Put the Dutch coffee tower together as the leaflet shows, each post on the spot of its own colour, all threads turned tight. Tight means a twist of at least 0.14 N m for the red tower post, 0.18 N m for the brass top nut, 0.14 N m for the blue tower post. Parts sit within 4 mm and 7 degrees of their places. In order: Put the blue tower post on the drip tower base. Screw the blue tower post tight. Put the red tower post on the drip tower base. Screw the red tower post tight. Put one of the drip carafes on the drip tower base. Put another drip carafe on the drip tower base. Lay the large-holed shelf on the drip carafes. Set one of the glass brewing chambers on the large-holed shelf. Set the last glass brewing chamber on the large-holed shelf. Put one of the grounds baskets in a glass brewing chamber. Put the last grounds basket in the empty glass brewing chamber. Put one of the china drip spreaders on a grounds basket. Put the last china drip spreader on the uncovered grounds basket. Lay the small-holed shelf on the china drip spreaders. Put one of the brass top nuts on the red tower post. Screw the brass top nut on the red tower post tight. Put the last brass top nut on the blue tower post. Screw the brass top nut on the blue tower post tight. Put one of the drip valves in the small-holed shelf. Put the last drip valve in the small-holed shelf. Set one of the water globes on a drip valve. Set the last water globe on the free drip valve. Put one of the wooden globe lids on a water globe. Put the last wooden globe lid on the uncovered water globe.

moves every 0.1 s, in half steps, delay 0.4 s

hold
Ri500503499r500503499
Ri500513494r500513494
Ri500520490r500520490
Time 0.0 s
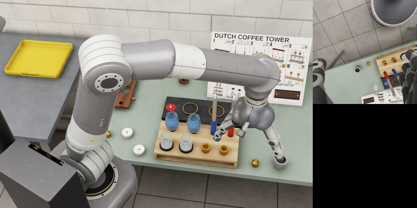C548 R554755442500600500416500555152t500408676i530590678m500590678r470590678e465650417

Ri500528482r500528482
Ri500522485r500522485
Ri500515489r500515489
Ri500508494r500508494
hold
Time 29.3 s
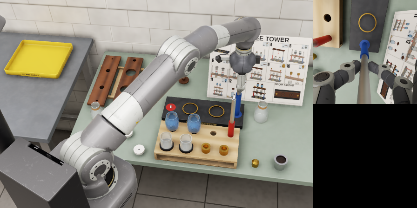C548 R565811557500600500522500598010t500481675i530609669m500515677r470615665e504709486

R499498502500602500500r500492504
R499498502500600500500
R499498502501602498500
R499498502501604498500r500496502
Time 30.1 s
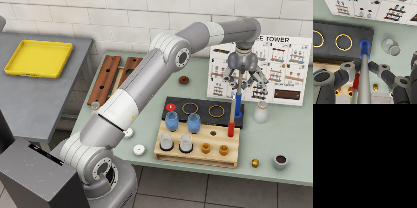C548 R565811556500600500598500478011t500481675i530603673m500515678r470598675e498708492

R500498503500598500500
R502498501501560498500
R502498501501520498500
hold
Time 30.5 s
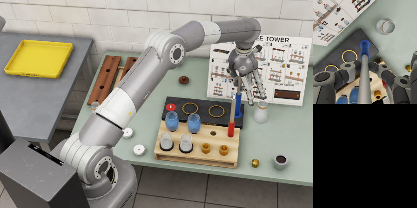C548 R565811556500600500551500414010t500482675i530603674m500516678r470595676e494709496

hold
Rt500504498i500503498m500492497
R502498501500494500500t500499500i500501500m500499500
R502498501500480500500t500498500m500501500
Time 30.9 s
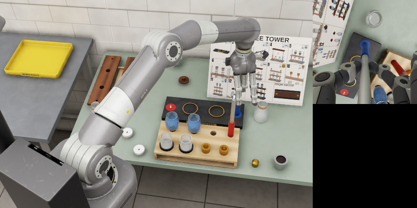C548 R565811556500600500515500401010t500482675i530603674m500516678r470595677e492710498

R502498501500464500500t500497500m500502500
R502500501500434500500t500496500m500503499
R500500500500406500500m500504499r500502499
R500500500500396500500i500501500r500504498
R500500497500394500500i500505497m500502500r500508496
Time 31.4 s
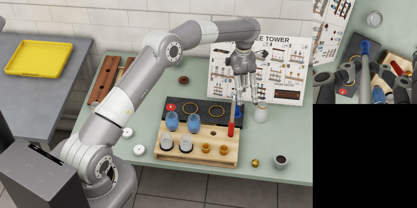C548 R565811557500600500522500402013t500481675i530603674m500518678r470595677e492710497

R498500499500394500500t500498500i500512491r500517490
R501500498500396500500i500513491r500518489
R500500500500396500500i500509493r500516489
R500500500499394502500i500514489r500513490
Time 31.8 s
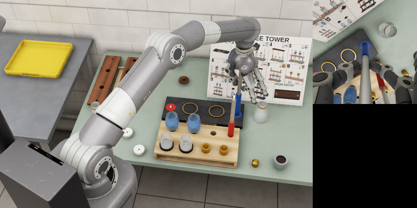C548 R565811557500600500575500434020t500477675i530604673m500521678r470596676e495709495

R498500499499394502500r500510492
R501500498500396500500
R501500498500398500500
R500500500500400500500i500503497
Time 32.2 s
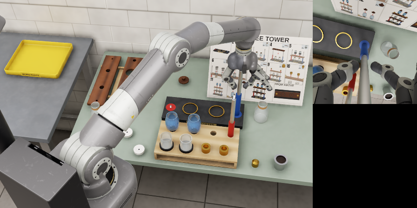C548 R565811557500600500600500509023t500476675i530613667m500522678r470614665e498708492

R500500500500400500500r500501499
R500500500500400500500
R500500500500400500500i500503497
R500500500500400500500
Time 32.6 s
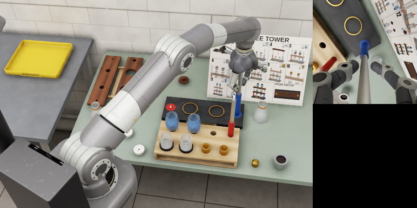C548 R565811557500600500562500578023t500476675i530623659m500522678r470624658e502708489

R498500499500400500500
R498500499500402500500
R500500500500428500500
R502500501500468500500
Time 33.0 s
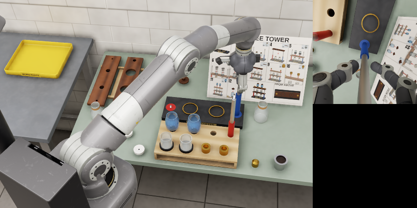C548 R565811557500600500490500599023t500476675i530622660m500522678r470624657e504709486

R500500500
hold
Ri500503497
Rt500504500m500496500
